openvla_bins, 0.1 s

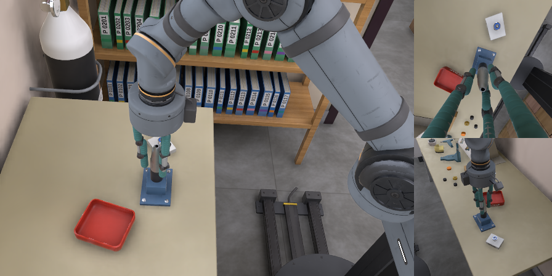R -105 50 847, -9 65 76, 49 -63 60, 37. Camera 781, 10 -65 -76

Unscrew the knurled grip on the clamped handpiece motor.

128 128 128 128 128 128 0
